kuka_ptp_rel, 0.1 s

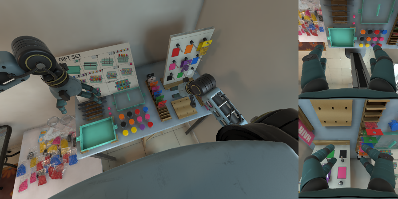R joints -20 31 3 131 22 -78 -72, 417 -299 171, 50 -1 -87, 0 100 -1, 62, tips 19 -39 131, 19 39 131, -19 39 131, -19 -39 130. L joints 89 49 -88 117 -90 91 -22, 414 156 312, 0 0 -100, 0 -100 0, 112, tips 19 66 131, 19 -66 131, -19 -66 131, -19 66 131. Torso joints 779. Base. Camera 116 -22 722, 47 -16 -87, -32 -95 0

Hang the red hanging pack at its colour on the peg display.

R: PTP_REL {A1 -0.88, A2 -1.95, A3 -3.86, A4 -0.91, A5 -4.74, A6 1.82, A7 1.66}
R: GRIP(62.9)
